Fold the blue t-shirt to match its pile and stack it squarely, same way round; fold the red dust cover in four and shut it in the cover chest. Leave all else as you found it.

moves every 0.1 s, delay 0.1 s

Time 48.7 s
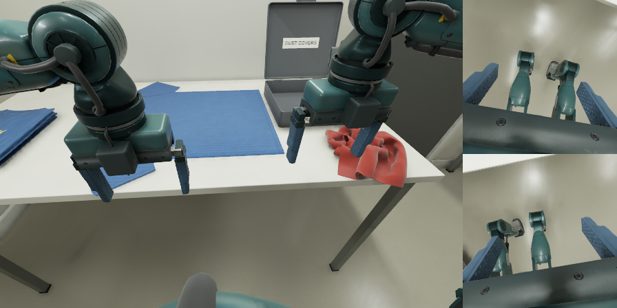C541 R541559320499600500599501513110e611516293 L467565304500600501599500512110e395522286 E493541

hold
E510499
E534497
E568495
E599492
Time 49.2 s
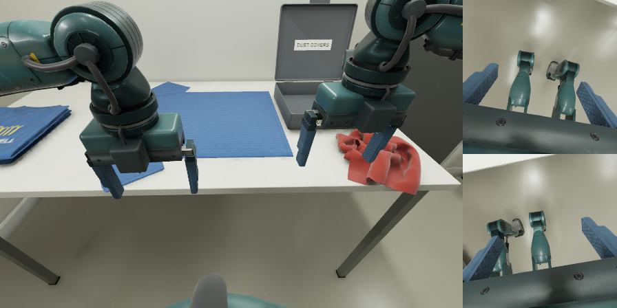C540 R552559314499600500600501500110e618516279 L477565307500600501600500500110e403522299 E500540

E618491
E621490
E607491
E577494
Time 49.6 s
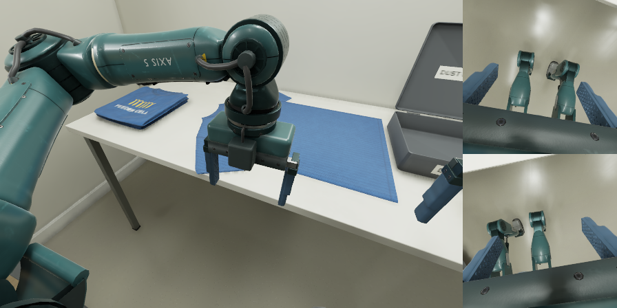C538 R583560283499600500590501457110e628517223 L512566310500600500590500457110e442523334 E525538

hold
hold
hold
hold
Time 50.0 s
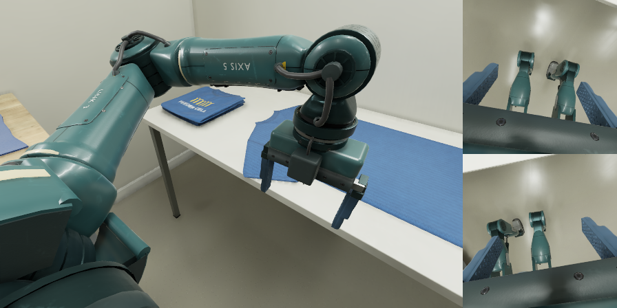C537 R592560265499600501580501439110e624517197 L528566306500600500579500439110e464523344 E537537

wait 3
R500498500 L500498500
R500493500e500493500 L500493500e500493500
R500486500e500485500 L500486500e500485500
R500479500e500480500 L500479500e500480500
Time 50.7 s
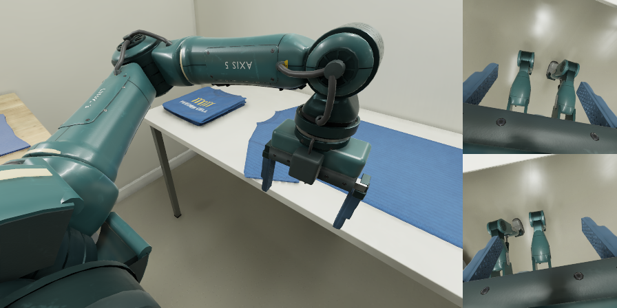C537 R592560265499600500579501439110e623517197 L528566306500600500579500439110e465523344 E537537

R500475500e499478500 L500475500e500478499
R500478500e500480500 L500477500e500479500
R500480500e500481500 L500480500e500480500
R500481500e500481500 L500481500e500481500
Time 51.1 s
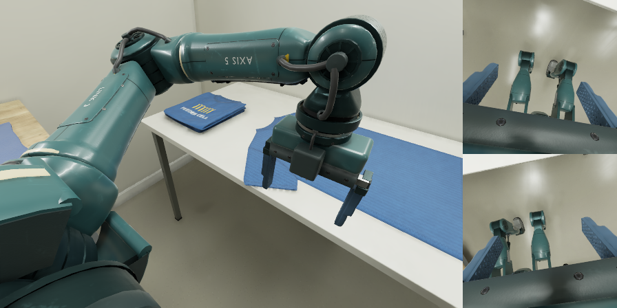C537 R592558265499600501579501439110e623517197 L528565306500600500579500439110e465522344 E537537

R500481500e500481500 L500481500e500482500
R500481500e500481500 L500481500e500481500
R500482500e500482500 L500483500e500481500
R500484500e500482500 L500484500e500482500
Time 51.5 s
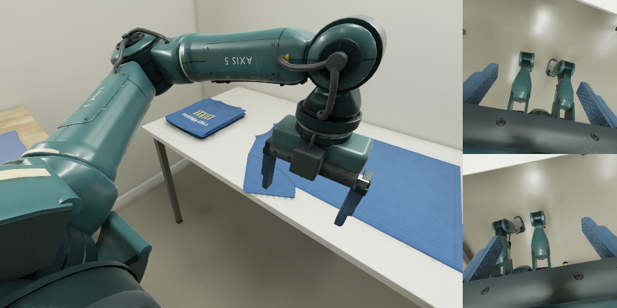C537 R592558265499600501579501439110e623516197 L528564306500600500579500439110e465522344 E537537

R500488500e501483500 L500487500e500484501
hold
hold
hold
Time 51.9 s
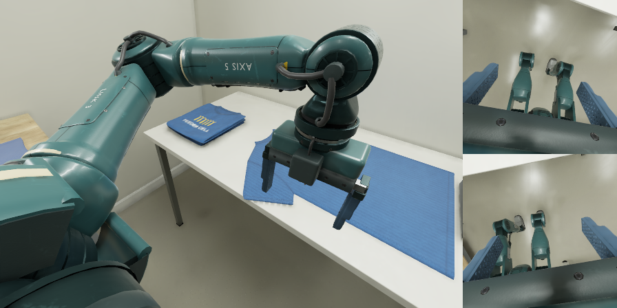C537 R592561265499600501579501439110e624517197 L528567306501600500579500439110e465524344 E537537

hold
hold
B501501500
B504505497
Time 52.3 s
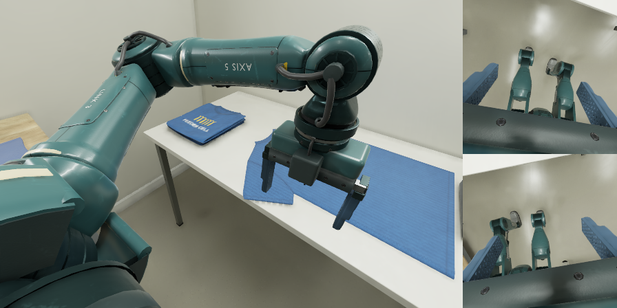C537 R592560265499600501579501439110e623517197 L528566306501600500579500439110e465523344 E537537

B511513493
B518521490
B522527488
B524529486
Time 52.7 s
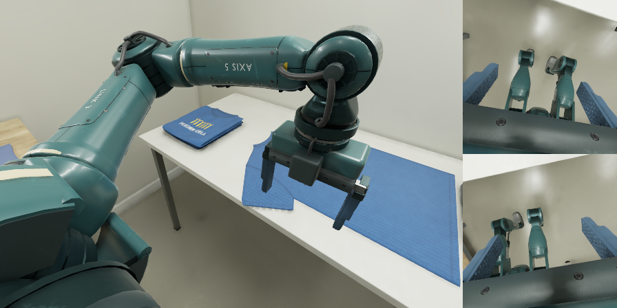C537 R592560265499600501579501439110e624517196 L528566306500600500579500439110e465523342 E537537

B523527486
B520523488
B515517491
B507509496
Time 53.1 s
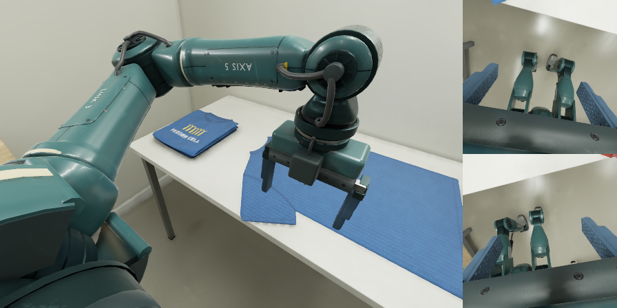C537 R592560265499600500579501439110e624517196 L528567306500600500579500439110e465523342 E537537

hold
hold
hold
hold
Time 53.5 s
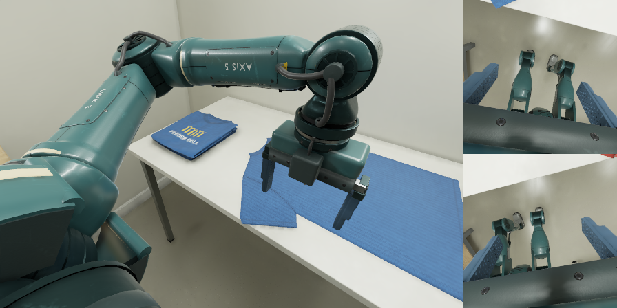C537 R592560265499600501579501439110e623517197 L528566306500600500579500439110e465524344 E537537

hold
hold
R501500500500500500460 L500500500500500500460
R503503503500500500460 L499503504500500500460
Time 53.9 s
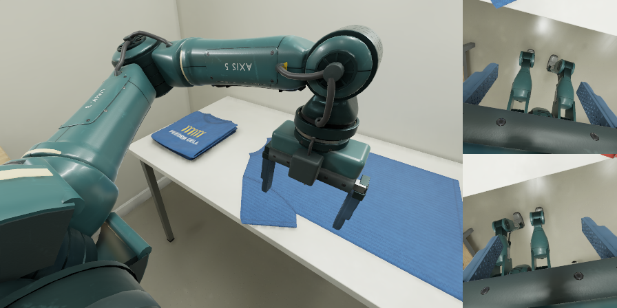C537 R592560265499600501579501439110e623517197 L528566306500600500579500439108e465523344 E537537

R507506507500500500460 L497506509500500500460
R512511512500500500460 L495510515500500500460
R516515516500500500462 L493513519500500500464
R519519519 L492517523
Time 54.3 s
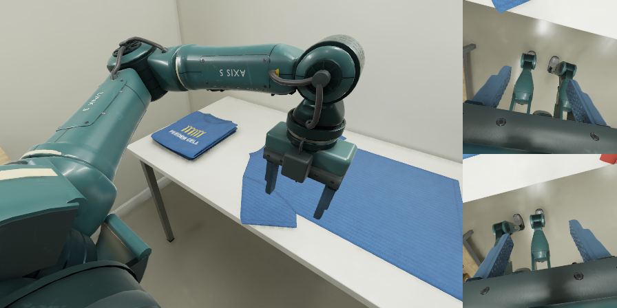C537 R596564269499600500579501439074e624519199 L527570311501600500579500439072e462526345 E537537

R521522520 L492520526
R521524520 L492521526
R521525521 L492522525
R520526519e500506514 L492524523
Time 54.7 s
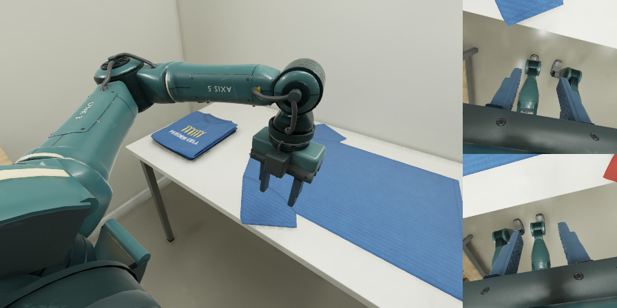C537 R606574277499600500579501439050e625523204 L523578321501600500579500439050e453532346 E537537

R518526518 L493524522
R517527517500500499500 L494524522
R516528516 L494525521
R516529515 L495526519500500501500
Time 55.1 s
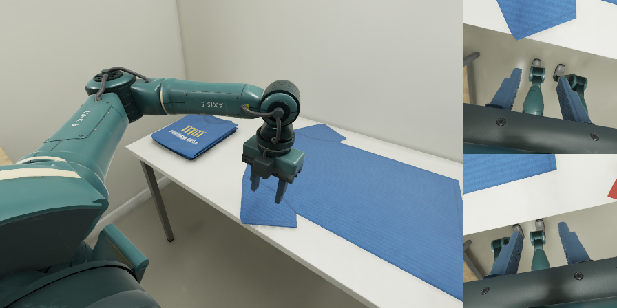C537 R614585285500600500579500439050e625526211 L521589331501600500579500439050e447537345 E537537

R515529514 L495526518
R513529513 L496527516e495507499
R511530512 L496528515
R510532511 L497528514
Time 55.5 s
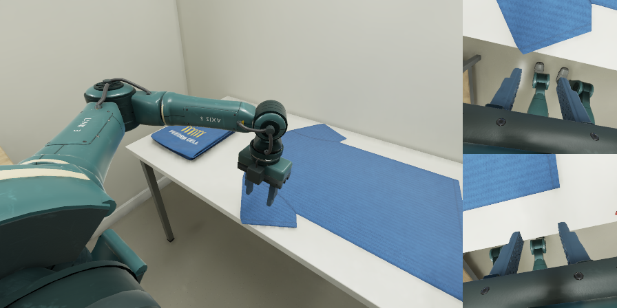C537 R620598291500600500579500439050e625532217 L519601339500600500579500439050e444542345 E537537

R510533510500500500500 L497529513
R509534509 L498530512
R508534508 L498530511
R507531507 L498528509
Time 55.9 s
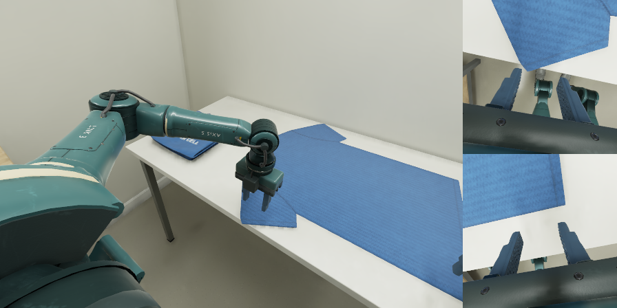C537 R624613296500600500579500439050e624539223 L518614345500600500579500439050e444547345 E537537

R505527505 L499524507
R503520503 L500518505
R502514502 L500512503
R501506502 L500506501
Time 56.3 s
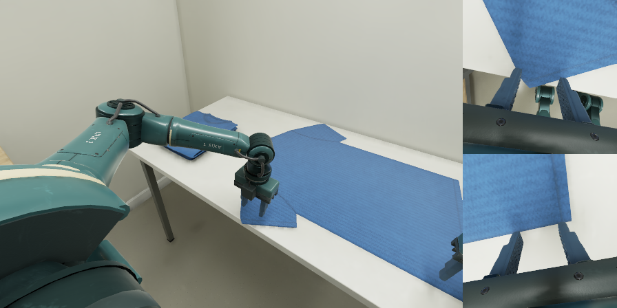C537 R627624298500600500579500439050e622546227 L517624348500600500579500439050e445552344 E537537

R500502500
hold
hold
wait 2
R501502500 L500502500
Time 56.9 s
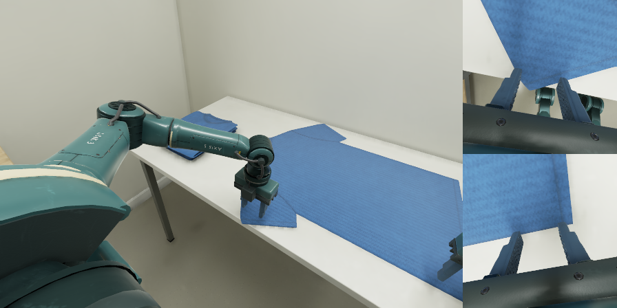C537 R627625298500600500579500439050e622547227 L518625348500600500580500439050e445552344 E537537

R502505500 L501506499
R502509500500499501500 L502509498
R503510501 L503510498501500500500
R503510501 L502510498
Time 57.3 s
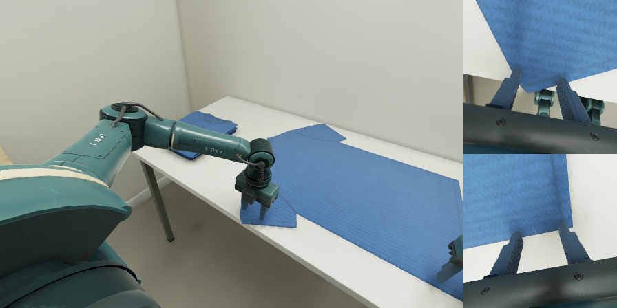C537 R628627298499600500580500440050e622548227 L518627347500600500580500439050e446553344 E537537

R502509500 L502509498
R501508500 L502508499
R501505500 L501505500
R500504500 L500504500
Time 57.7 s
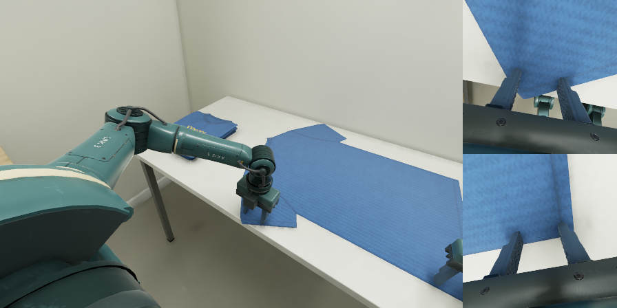C537 R628631298499600500580501440050e621550228 L519631347500600500580500439050e447555344 E537537

R500503500 L500503500
R500504500 L499504500
hold
hold
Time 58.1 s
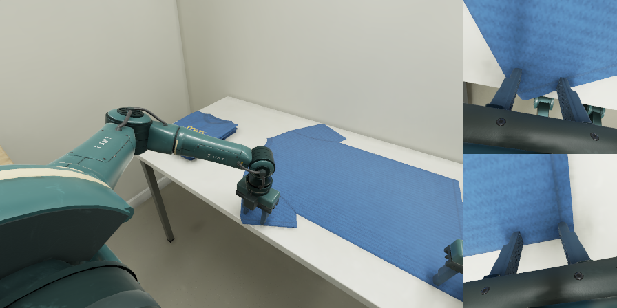C537 R629632299500600500580500440050e621551229 L519632347501600501580500439050e447555344 E537537

L500503500
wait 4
R500504500500500500490 L499504500500500501490
R500504500500500500490 L499503500500500501490
R500503499499500501490 L499503500500500500490
R500503499499500501490 L499503500500500500490
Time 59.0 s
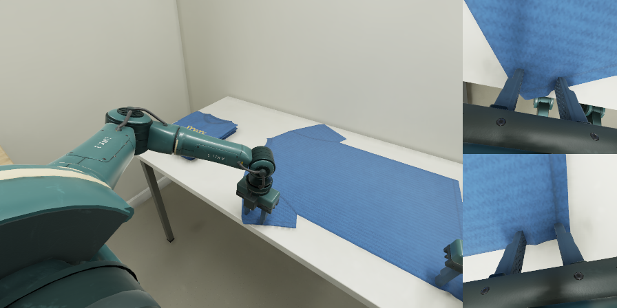C537 R629632299500600501580500440040e621551229 L519632347501600500580500439039e447555344 E537537

R500504499500500500490 L499503500500500501490
R500504499500500500490 L499504500500500501490
R500504499499500500490 L499504500500500501490
R499504499499500500490 L499503501500500501490
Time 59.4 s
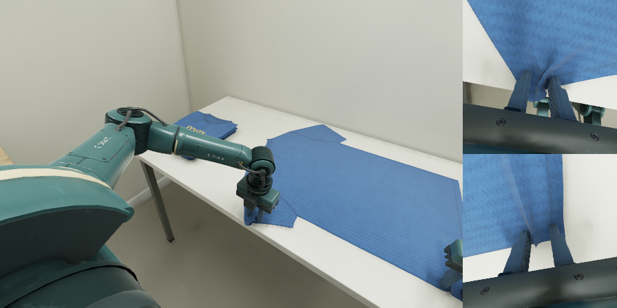C537 R629632299500600501580500440022e621551229 L519632347501600500580499439021e447555344 E537537

R499504499500500501490 L499503501500500501490
R500504499500500501494 L499504501500500501494
R501504499499500500494 L499504500500500501495
L498503500
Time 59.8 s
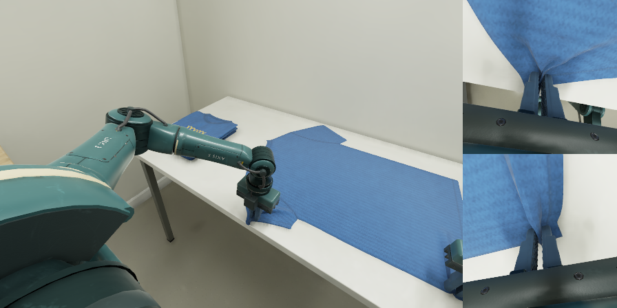C537 R629632299500600501580501440005e621551229 L520632347501600500579500439004e448555344 E537537

hold
hold
L498504500500500500490
hold
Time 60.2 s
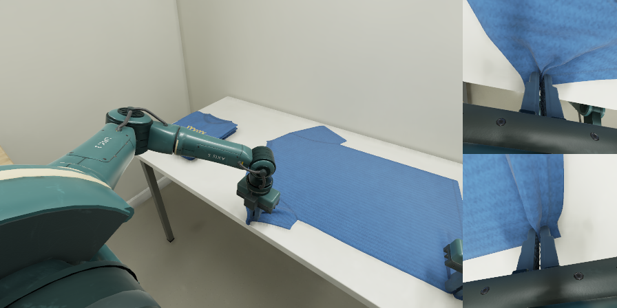C537 R629632299500600500580500440004e621551229 L520632347501600500579500439004e448555344 E537537

L498504500500500501500
hold
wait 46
R500502498 L498502500
R499500497 L498499499
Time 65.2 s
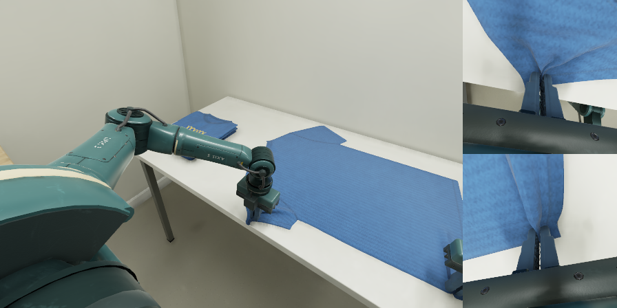C537 R629632299500600500580500440004e621551229 L520632347501600501579500439004e447555344 E537537

R498496497 L498495498
R497491497 L498492496
R496490496500501500500 L498491495499500501500
R495492495 L497492494
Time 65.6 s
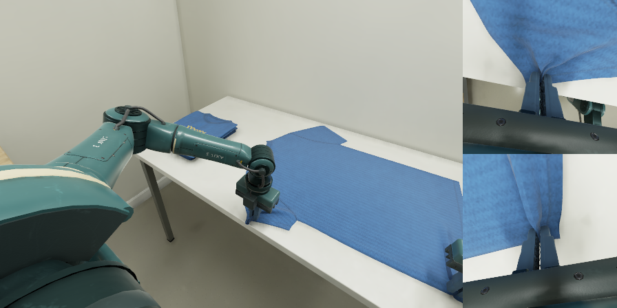C537 R627630298500600500580500440004e621549227 L519630345500600500579500439004e446554344 E537537

R494495493 L495495493
R492498492 L494498491
R492499491 L494499491
R492499491 L494499490
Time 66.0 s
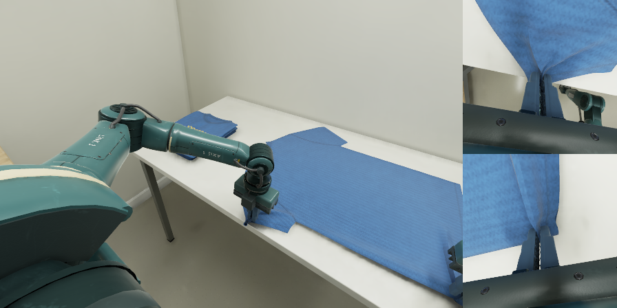C537 R625627295500600500579500439004e623548224 L517627342499600500579500439004e444553344 E537537

R491499490 L493499489
R491499489 L492500489
R490499488 L491500488
R490500487 L491500487
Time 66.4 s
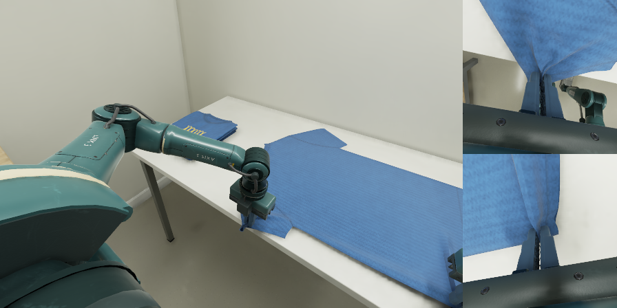C537 R621627290500600500579500439004e624547220 L514627338499600500579500439004e442553343 E537537

R489500486 L490500486
R488499485 L490499486
R487499484 L489499485
R487500483 L488500484
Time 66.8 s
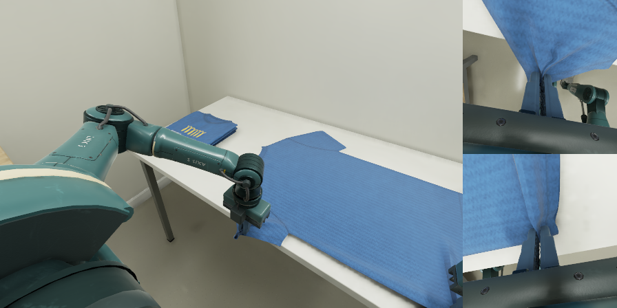C537 R616627284500600500579500439004e625546215 L510627332499600500579500439004e438553342 E537537

R487500482 L488500483
R487499482 L487500483
R486499481e502494487 L486500482
R485500480e502495485 L486500481
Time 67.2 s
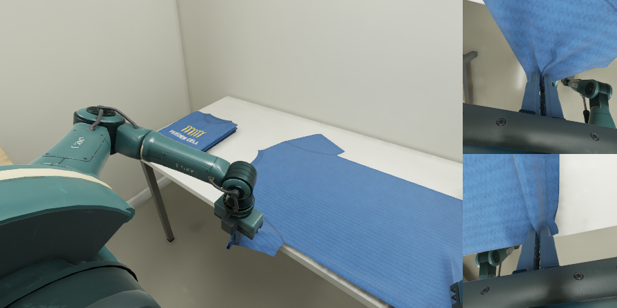C537 R610627277500600500579500439004e627545208 L504626325499600500579500439004e434553341 E537537

R484500479 L486499481
R485500479 L485499481
R486500481 L486500483
R489500484 L489500486
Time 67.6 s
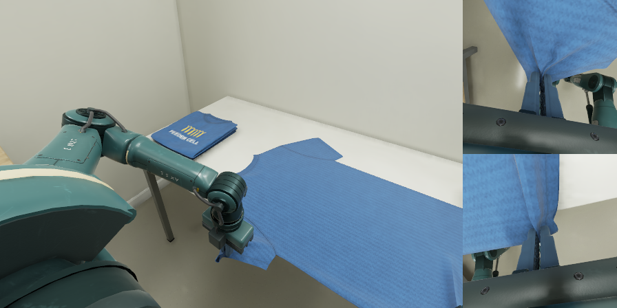C537 R603626268500600500579500439004e627544202 L498626317499600500579501439004e429554339 E537537

R492500488 L492500490
R494500492 L494500493
R497500496 L497500496
hold
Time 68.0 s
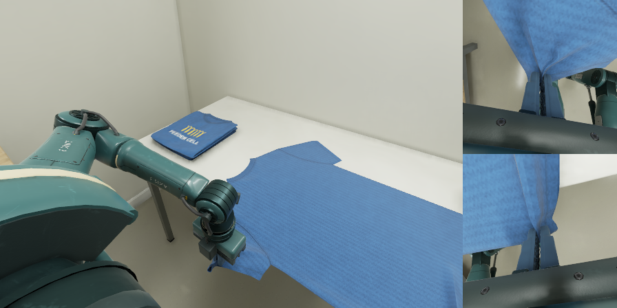C537 R599626262499600500579500439004e627544198 L494626312499600500579501439004e426554338 E537537

hold
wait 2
E499500
E484506
E456516
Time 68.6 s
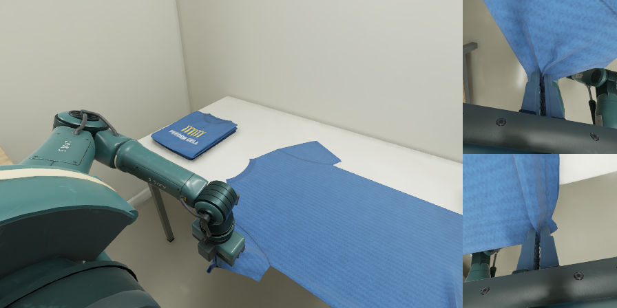C537 R599626262499600499579500439004e627544198 L494626311499600500579501439004e426554338 E537537

E424527
E403535
E400536
E419530
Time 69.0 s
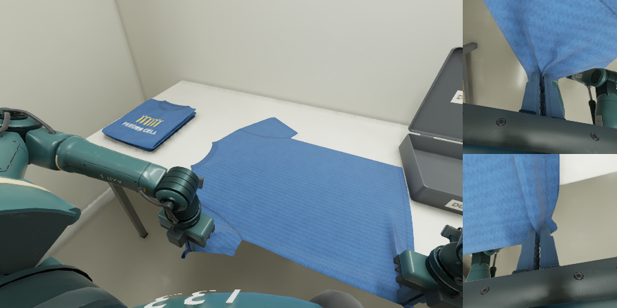C543 R587625287500600499593500462004e631543233 L473624308499600500593501462004e400552316 E522543

hold
hold
hold
hold
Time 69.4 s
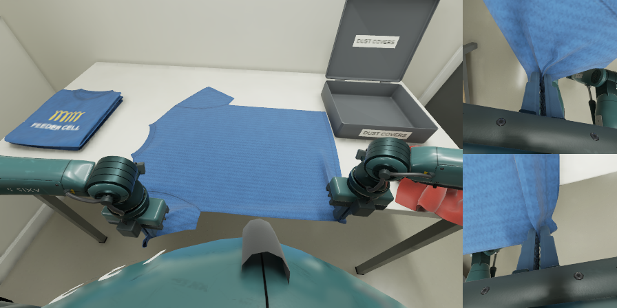C548 R569623310500600499599500489004e625541270 L453622298499600500599501489004e381550287 E506549

hold
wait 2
R501499500 L500498501
R501498500 L500495501
R500496501 L500492502
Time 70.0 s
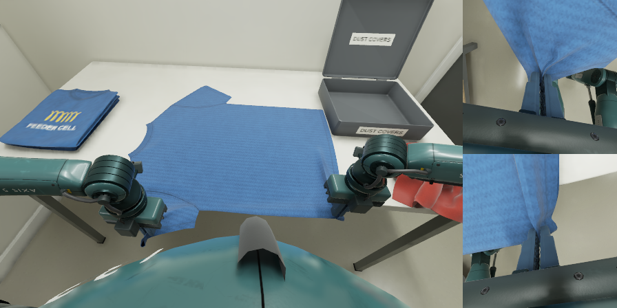C549 R568622311500600499599500489004e625541271 L452622298499600500599501489004e381550286 E506549

R500495501 L500489503
R500494502 L500486505
R500494503 L501483507501500500500e499490502
R501493504499500500500 L501481509e500488503
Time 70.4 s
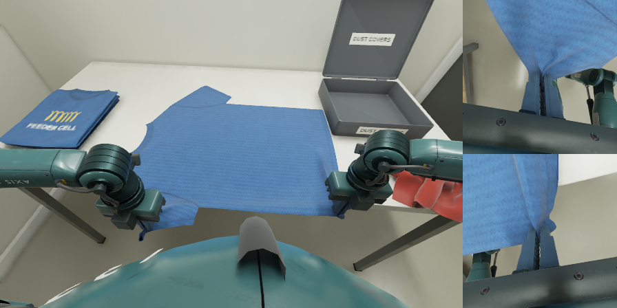C549 R568620311500600499599500489004e625540270 L452616300499600500599501490004e380548286 E506549

R501491505 L501480511
R501490506 L502478515500499499500
R501491507499500499500 L502478517
R501491509498500500500 L502478520501500500500
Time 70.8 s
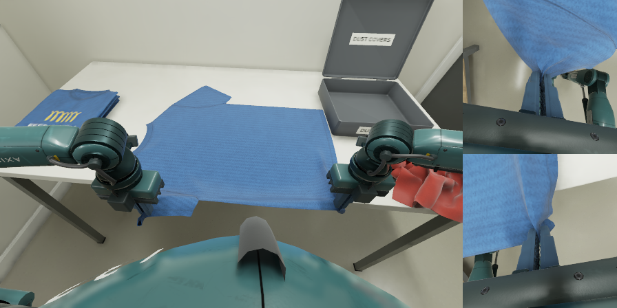C549 R569616314500600498599500489004e625538271 L453607306500600501600500490004e381543287 E506549

R501491510 L502479522
R501492510499500500500 L502480523
R501493510 L503482524
R501494511499500500500 L503483527501500500500
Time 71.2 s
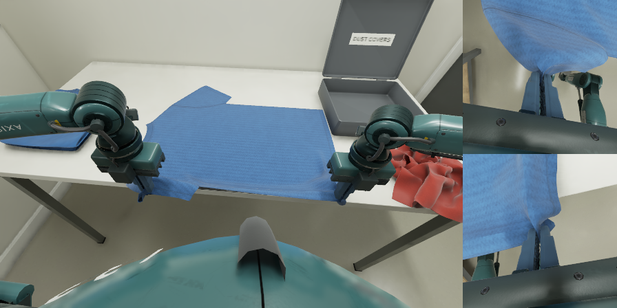C549 R569612318500600496599500490004e624537273 L454598315500600501599500490004e382540290 E506549

R501494512498500500500 L502485528
R502495513 L502487528501500500500
R501495513499500500500 L503490529
R502496513499500500500 L503492531501500500500
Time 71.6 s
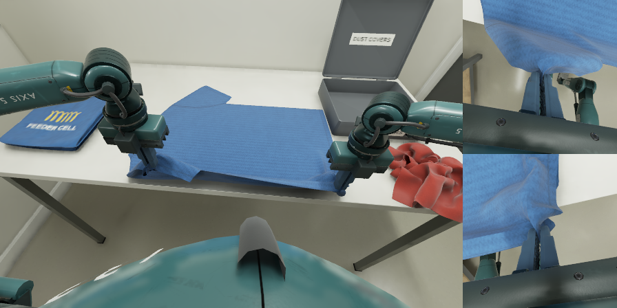C549 R569610323499600494599500490004e622536276 L455591327500600502599500490004e386538294 E506549

R502497514499500500500 L503493532
R501499514499500500500e492497510 L503495532e513495513
R501499514499500500500 L503497532
R502500514499500500500 L503500532502500500500
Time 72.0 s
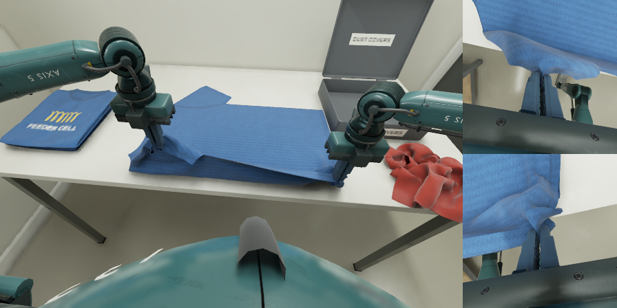C549 R570609329499600492599500490004e619536279 L457589341501600502599500490004e392537300 E506549

R502501514499500500500 L503502532
R501502513499500500500 L503504532
R501503513499500500500 L502506531501500501500
R502503513499500500500 L502508530
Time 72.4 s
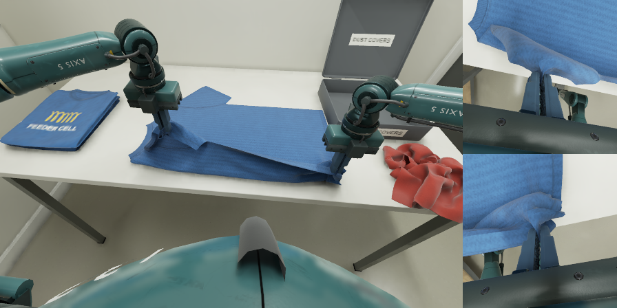C549 R571610335499600490599500490004e616536283 L458590355501600503599500490004e398537306 E506549

R502504513499500500500 L503509530501500500500
R501505512499500500500 L503511529
R501506512499500500500 L502514528502500500500
R501506512499500500500 L502516526
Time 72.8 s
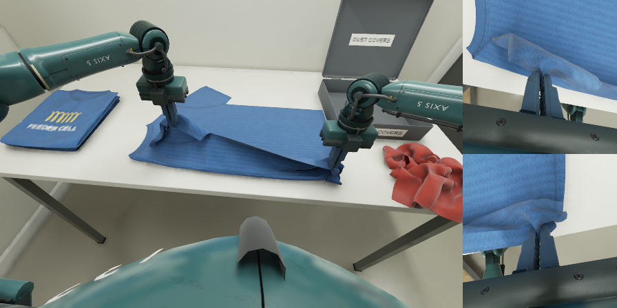C549 R571612342499599488599500490004e612538288 L459596370500600504599500490004e409540312 E506549

R501507511499500500500 L502517525
R501508510499500500500 L502519523
R501508510499500500500 L502520522
R501509509499500500500 L502521520502500500500
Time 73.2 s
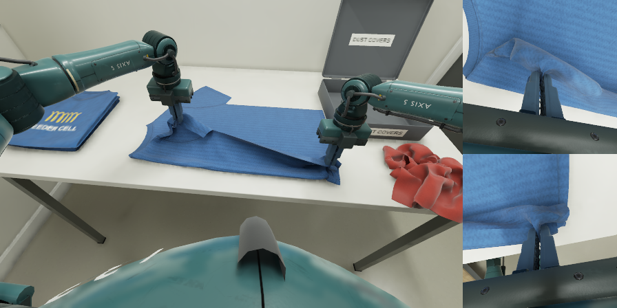C549 R572615346499599487599500489004e609540290 L460603379501600505599500490004e416543315 E506549

R501509507499500500500 L501522517
R501509506499500500500 L501522514
R500509505499500500500 L501521512
R501508504499500500500 L501519510
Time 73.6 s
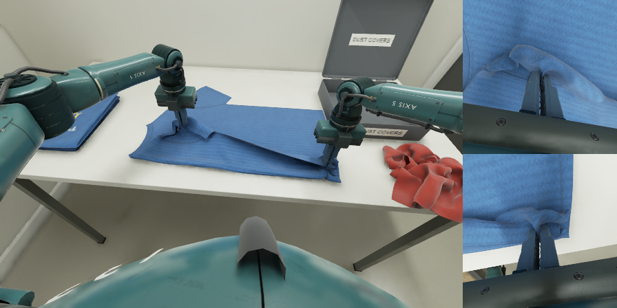C549 R572619349498599485599500489004e605543293 L461613386501600506599500490004e424548317 E506549

R501507503 L500518508
R500506502 L500514506501500501500
R500505502499500499500 L500512504
R501504501 L500509503501500500500
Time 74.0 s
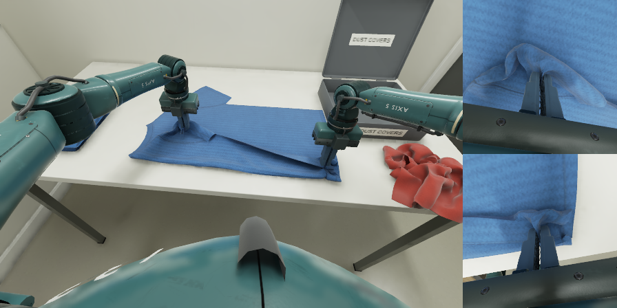C549 R572622351498599484599500489004e603545294 L462620389500600506599500490004e431551318 E506549

R501503501 L500506502
hold
hold
hold
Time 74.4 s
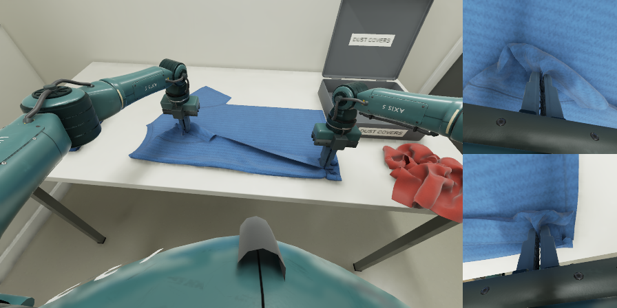C549 R572623351499599483599499489004e602545295 L462622390501600507599500490004e433553318 E506549

hold
R500499500 L500498499
R500498499 L500496499
R500497498 L499493498499500500500
R500496498 L499490496
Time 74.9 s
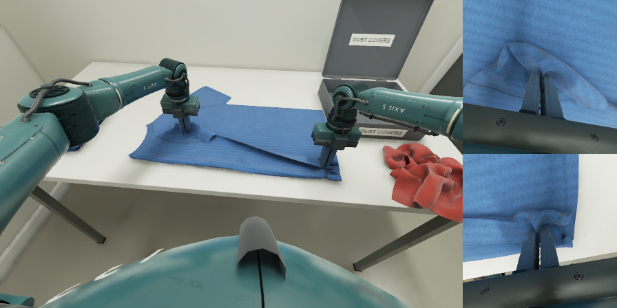C549 R572622351499599483599499489004e602545295 L462621390501600507599500490004e432552318 E506549

R500495497499499501500 L500488494499500500500
R500495496 L500486493
R500494495 L500484491498500500500
R499493494 L499482489
